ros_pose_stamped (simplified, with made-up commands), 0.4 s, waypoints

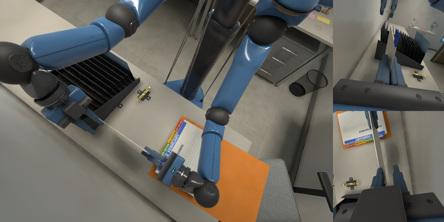R 707 55 315, -10 49 -87, 98 19 -1, 22. L 644 212 237, 18 -97 -15, -98 -19 9, 6. Base. Camera 681 260 760, -34 -19 -92, -69 71 11
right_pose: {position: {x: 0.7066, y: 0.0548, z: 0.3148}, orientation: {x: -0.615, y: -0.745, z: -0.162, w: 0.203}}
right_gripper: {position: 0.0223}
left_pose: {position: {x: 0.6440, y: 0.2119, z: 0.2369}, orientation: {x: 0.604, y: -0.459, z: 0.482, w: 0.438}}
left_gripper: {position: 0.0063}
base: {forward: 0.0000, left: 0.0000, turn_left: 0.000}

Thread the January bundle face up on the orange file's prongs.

right_pose: {position: {x: 0.6986, y: 0.0746, z: 0.2897}, orientation: {x: -0.614, y: -0.747, z: -0.153, w: 0.206}}
left_pose: {position: {x: 0.6697, y: 0.2094, z: 0.2234}, orientation: {x: 0.599, y: -0.480, z: 0.491, w: 0.413}}
left_gripper: {position: 0.0003}
base: {forward: 0.0000, left: -0.0002, turn_left: 0.000}
